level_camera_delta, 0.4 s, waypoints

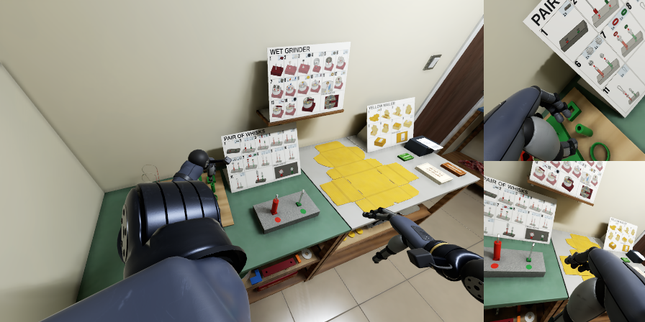R 361 491 240, -24 93 28, 19 -23 95, 96, tips 15 -12 123, 21 106 124, 4 106 125, -13 107 122, -28 104 102. L -141 628 594, 1 100 -1, 4 -1 -100, 32, tips 14 -23 124, 24 -70 125, 6 -71 125, -10 -40 66, -21 -39 60. Base. Head 61 42. Camera 771, 0 67 75, 100 0 0

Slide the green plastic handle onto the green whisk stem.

R500500500t500500500 L492541519501494501500t500499500m500500500r500500500l500500500 B500500500
